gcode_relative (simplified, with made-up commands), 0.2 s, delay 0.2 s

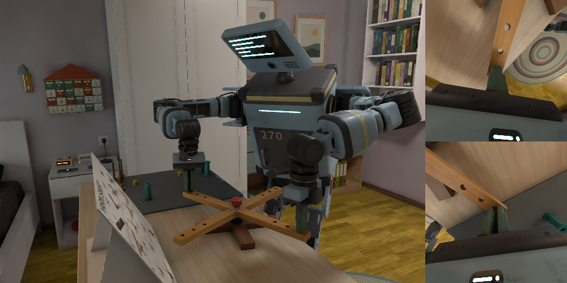R 504 -194 84, 1 -1 -100, 64 -77 2, 9. L 589 236 80, 0 -1 -100, -98 19 0, 0. Base. Camera 1341 469 482, -81 -54 -22, -55 84 -3

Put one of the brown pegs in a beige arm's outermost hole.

T1 G91 G1 X0.0 Y0.0 Z0.0 A0.0 B0.0 C0.0 S30.0
T2 G91 G1 X0.0 Y0.0 Z0.0 A0.0 B0.0 C0.0 S40.0
